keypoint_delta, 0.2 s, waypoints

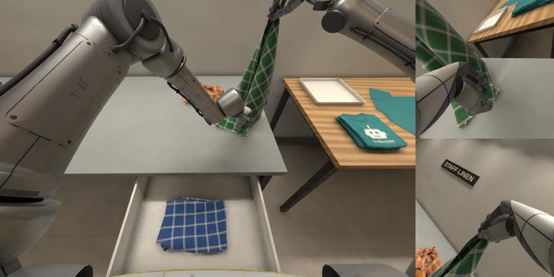R 221 120 651, -33 75 57, -39 -66 64, 0, tips 18 45 135, 25 56 136, 6 54 136, -11 51 131. L 158 517 513, 1 100 0, -60 1 -80, 30, tips 15 -27 134, 25 -74 135, 7 -74 135, -11 -74 132. Base. Head 0 49. Camera 1366, 0 75 66, 100 0 0

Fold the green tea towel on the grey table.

R500500500t502518493i498490496m500493496r500500500 L509512508503500496498500509t500501500i500499501m500500500r500500500 B500500500 E500500
